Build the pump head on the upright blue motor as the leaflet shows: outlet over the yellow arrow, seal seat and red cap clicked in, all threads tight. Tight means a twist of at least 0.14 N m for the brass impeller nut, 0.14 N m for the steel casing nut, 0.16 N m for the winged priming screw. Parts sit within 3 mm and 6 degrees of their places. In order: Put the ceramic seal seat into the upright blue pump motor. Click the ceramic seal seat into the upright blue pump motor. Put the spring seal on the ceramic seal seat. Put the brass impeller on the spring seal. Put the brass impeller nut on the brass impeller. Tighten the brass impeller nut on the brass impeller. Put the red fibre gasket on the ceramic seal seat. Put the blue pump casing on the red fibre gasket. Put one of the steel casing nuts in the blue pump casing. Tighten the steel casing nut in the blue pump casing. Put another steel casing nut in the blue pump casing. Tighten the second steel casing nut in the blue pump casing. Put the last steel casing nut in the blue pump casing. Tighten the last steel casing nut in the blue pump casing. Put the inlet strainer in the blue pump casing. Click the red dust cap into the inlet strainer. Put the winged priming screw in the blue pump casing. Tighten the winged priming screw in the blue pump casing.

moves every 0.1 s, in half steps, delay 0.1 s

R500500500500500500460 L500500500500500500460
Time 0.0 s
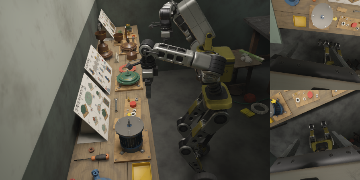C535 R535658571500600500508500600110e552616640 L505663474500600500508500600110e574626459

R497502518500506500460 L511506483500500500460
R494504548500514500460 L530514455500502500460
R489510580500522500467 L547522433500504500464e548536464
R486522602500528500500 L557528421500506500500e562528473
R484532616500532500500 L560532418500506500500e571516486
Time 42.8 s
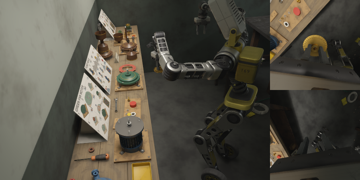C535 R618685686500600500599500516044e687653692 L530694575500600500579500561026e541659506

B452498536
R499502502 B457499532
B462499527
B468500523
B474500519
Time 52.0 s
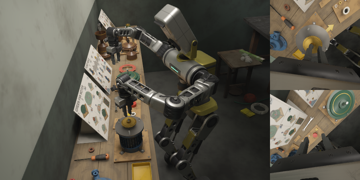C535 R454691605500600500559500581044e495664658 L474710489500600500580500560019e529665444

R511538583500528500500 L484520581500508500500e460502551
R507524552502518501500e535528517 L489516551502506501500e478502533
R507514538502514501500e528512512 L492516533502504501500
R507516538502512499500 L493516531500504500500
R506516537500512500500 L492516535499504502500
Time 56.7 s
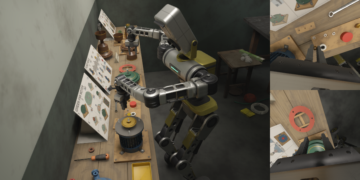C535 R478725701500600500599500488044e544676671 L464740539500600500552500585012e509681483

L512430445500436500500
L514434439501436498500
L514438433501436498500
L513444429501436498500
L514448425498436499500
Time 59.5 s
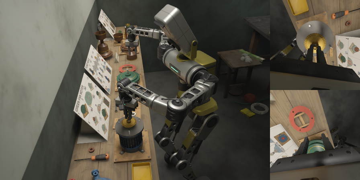C535 R478725701500600500599500488044e544676671 L475715484500600500410500544012e532668440

L501510498
L501512498501500498500
L501514498
hold
hold
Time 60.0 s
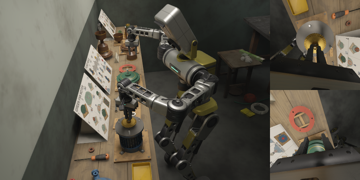C535 R478725701499600500599501488044e544676671 L475715484499600500410500544012e532668440

L498508499
L498492501
L499490504
hold
L501490504
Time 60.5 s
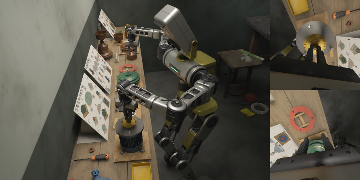C535 R478725701500600500599500488044e544676671 L475716484501600500410501544012e532669440

L503496503
L504500501
L504500499
L502500499
L501500498e502492499
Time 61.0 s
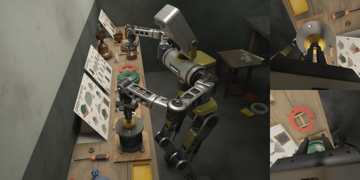C535 R478725701500600500599500488044e544676671 L475715484500600500410500544012e532668440

L499502498
L498502499
L498502501
L497500503
L499502502
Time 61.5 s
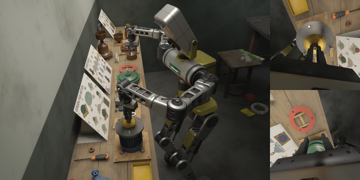C535 R478725701500600500599500488044e544676671 L475715484500600500410500544012e532667440

L502504501
L502506501
L502506501
hold
hold
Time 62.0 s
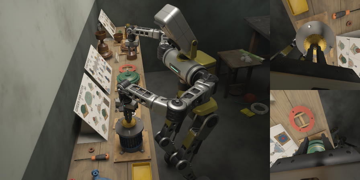C535 R478725701500600500599500488044e544676671 L475717484500600500410500544012e532668440

L500500500500520500500
L500500500500540500500
L500500500500556500500
L501500498500566500500
L501500498500570500500
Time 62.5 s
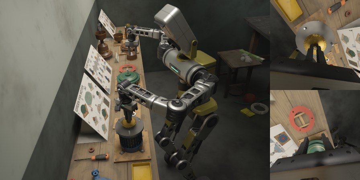C535 R478725701500600500599500488044e544676671 L475717484500600500428500570012e532668440

L501500498500568500500
L501500498500560500500e500498500
L501500498500548500500
L501500498500528500500
L501500498500510500512
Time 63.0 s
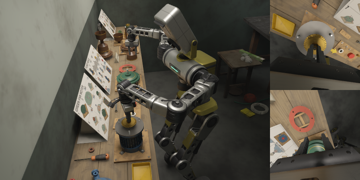C535 R478725701500600500599500488044e544676671 L475717484500600500474500597012e532669440

hold
hold
hold
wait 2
L523502507
L542504513
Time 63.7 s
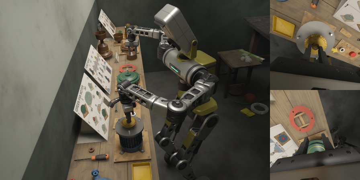C535 R478725701500600500599500488044e544676671 L476717483500600500476500597024e533669440

L537504509
L516502503500500500476
L501502498
L494500492
L488500486
